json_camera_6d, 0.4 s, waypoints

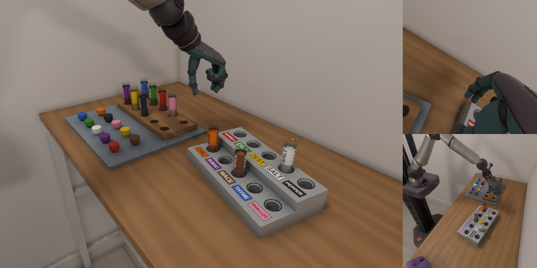R 11 -124 781, -2 88 48, 87 -22 45, 44, tips 15 17 124, 24 76 126, 6 77 125, -10 40 66, -21 39 60. Base. Camera 435, 2 -88 -48
{"arm": {"position": [0.011, -0.124, 0.781], "rotation": [-0.500, -0.423, 0.756, 0.866, -0.224, 0.447], "gripper": 0.044, "thumb": [0.015, 0.017, 0.124], "index": [0.024, 0.076, 0.126], "middle": [0.006, 0.077, 0.125], "ring": [-0.010, 0.040, 0.066], "little": [-0.021, 0.039, 0.060]}, "base": [0.000, 0.000, 0.000]}

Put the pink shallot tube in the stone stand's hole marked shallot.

{"arm": {"position": [-0.086, -0.154, 0.889], "rotation": [-0.551, -0.408, 0.728, 0.835, -0.253, 0.489], "gripper": 0.044, "thumb": [0.015, 0.017, 0.124], "index": [0.024, 0.076, 0.126], "middle": [0.006, 0.077, 0.125], "ring": [-0.010, 0.040, 0.066], "little": [-0.021, 0.039, 0.059]}, "base": [0.000, 0.000, 0.000]}
